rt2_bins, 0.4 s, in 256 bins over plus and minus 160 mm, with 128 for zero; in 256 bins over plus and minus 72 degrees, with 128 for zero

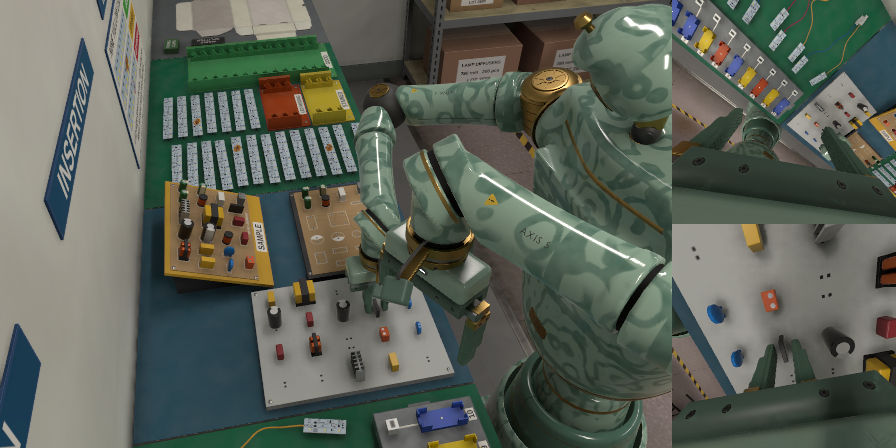R 407 -145 20, 0 0 -100, 100 0 0, 22. L 437 165 359, 0 0 -100, 50 -87 0, 110. Base. Camera 627 589 931, -14 -72 -68, -98 20 -1

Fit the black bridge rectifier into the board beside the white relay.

0 128 128 129 128 128 128 255 128 128 128 128 128 128 0 128 128 128
